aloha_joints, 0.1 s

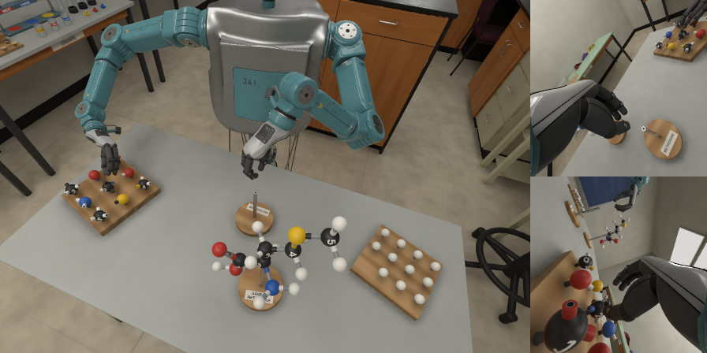R joints -35 70 14 92 -2 39 31, 426 -455 95, 73 14 -67, 39 73 56, 43, tips 15 18 124, 24 76 125, 6 75 125. L joints 67 17 -46 108 50 -96 25, 485 24 248, 0 0 -100, -77 64 0, 11, tips 15 -33 124, 24 -60 125, 6 -60 126. Torso joints 353. Base. Camera 951 66 779, -64 -3 -77, -10 99 5
[1.165, 0.298, -0.811, 1.882, 0.868, -1.670, 0.443, 0.12, 0.015, -0.033, 0.124, 0.024, -0.060, 0.125, 0.006, -0.060, 0.126, -0.615, 1.220, 0.237, 1.599, -0.026, 0.672, 0.547, 0.45, 0.015, 0.018, 0.124, 0.024, 0.076, 0.125, 0.006, 0.075, 0.125, 0.353, 0.000, 0.000, 0.000]

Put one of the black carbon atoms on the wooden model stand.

[1.166, 0.297, -0.811, 1.882, 0.868, -1.671, 0.443, 0.12, 0.015, -0.034, 0.125, 0.024, -0.060, 0.126, 0.006, -0.060, 0.126, -0.547, 1.307, 0.120, 1.548, -0.017, 0.652, 0.614, 0.45, 0.015, 0.017, 0.124, 0.024, 0.076, 0.125, 0.006, 0.075, 0.125, 0.353, 0.000, 0.000, 0.000]
